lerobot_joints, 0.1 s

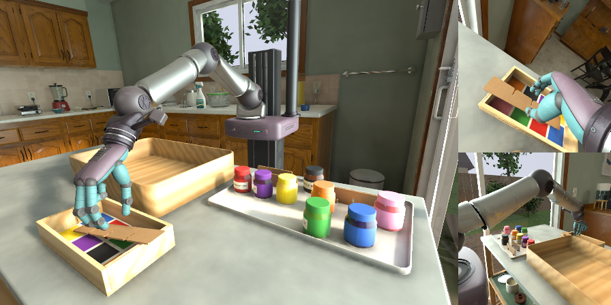R joints -2 67 12 43 -6 31 5, 822 131 71, 1 15 -99, 100 9 2, 36, tips 15 21 124, 24 73 126, 6 72 125, -10 41 63, -21 40 56. Torso joints 661. Base. Camera 1013 546 298, -78 -56 -27, -57 82 -5
{"j1.pos": -2.2, "j2.pos": 67.3, "j3.pos": 12.1, "j4.pos": 43.4, "j5.pos": -6.1, "j6.pos": 31.2, "j7.pos": 4.9, "grip.pos": 38, "thumb_x.pos": 14.6, "thumb_y.pos": 21.1, "thumb_z.pos": 124.4, "index_x.pos": 24.1, "index_y.pos": 72.6, "index_z.pos": 125.7, "middle_x.pos": 6.4, "middle_y.pos": 72.1, "middle_z.pos": 125.5, "ring_x.pos": -10.0, "ring_y.pos": 40.7, "ring_z.pos": 63.0, "little_x.pos": -21.5, "little_y.pos": 39.8, "little_z.pos": 56.2, "t1.pos": 660.9, "forward.pos": 0.0, "left.pos": 0.0, "turn_left.pos": 0.0}

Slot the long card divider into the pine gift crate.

{"j1.pos": -1.0, "j2.pos": 67.9, "j3.pos": 14.5, "j4.pos": 43.8, "j5.pos": -5.0, "j6.pos": 30.6, "j7.pos": 2.9, "grip.pos": 46, "thumb_x.pos": 14.6, "thumb_y.pos": 17.0, "thumb_z.pos": 124.5, "index_x.pos": 23.7, "index_y.pos": 76.7, "index_z.pos": 125.2, "middle_x.pos": 6.5, "middle_y.pos": 76.4, "middle_z.pos": 125.5, "ring_x.pos": -10.0, "ring_y.pos": 40.7, "ring_z.pos": 64.5, "little_x.pos": -21.9, "little_y.pos": 39.7, "little_z.pos": 57.1, "t1.pos": 661.0, "forward.pos": 0.0, "left.pos": 0.0, "turn_left.pos": 0.0}
